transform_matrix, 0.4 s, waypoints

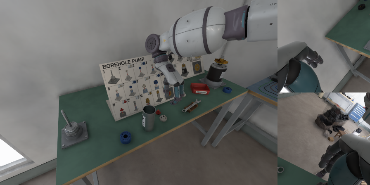R 694 -115 140, -8 -3 -100, -88 -46 8, 36, tips 21 30 153, 34 86 155, 9 86 155. L 397 563 170, -1 0 -100, -98 -18 1, 119, tips 21 14 152, 30 -130 154, 6 -130 154. Base. Camera 252 6 493, 80 6 -60, 7 -100 0
right matrix: 0.463 -0.883 -0.076 0.694 -0.886 -0.462 -0.028 -0.115 -0.011 0.080 -0.997 0.140; gripper: 0.036; thumb: 0.021 0.030 0.153; index: 0.034 0.086 0.155; middle: 0.009 0.086 0.155
left matrix: 0.180 -0.984 -0.009 0.397 -0.984 -0.180 -0.003 0.563 0.002 0.009 -1.000 0.170; gripper: 0.119; thumb: 0.021 0.014 0.152; index: 0.030 -0.130 0.154; middle: 0.006 -0.130 0.154
base: 0.000 0.000 0.000

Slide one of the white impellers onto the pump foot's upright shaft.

right matrix: 0.007 -0.997 -0.080 0.688 -1.000 -0.008 0.010 -0.107 -0.011 0.080 -0.997 0.125; thumb: 0.022 0.030 0.153
left thumb: 0.021 0.013 0.152
